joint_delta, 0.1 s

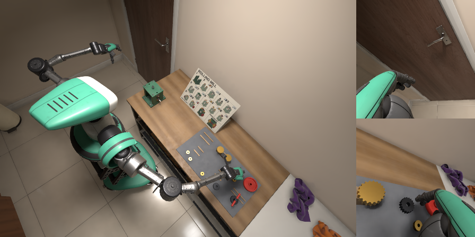R joints 86 79 -97 61 85 -41 17, 506 -667 71, 0 0 -100, 86 -50 0, 96, tips 15 -12 123, 23 106 124, 6 106 125, -10 40 66, -21 39 60. L joints 77 116 -62 131 65 -63 55, 384 490 256, 18 10 -98, -85 -48 -21, 96, tips 15 12 123, 21 -106 124, 4 -106 125, -13 -107 122, -28 -104 102. Torso joints 307. Base. Camera 48 -532 1187, 35 31 -88, 77 -64 7

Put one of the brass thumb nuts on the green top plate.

R497497500490511503490500t500500501i500499500m500500500r500500500l500500500 L501499504505499494504500 B499475501
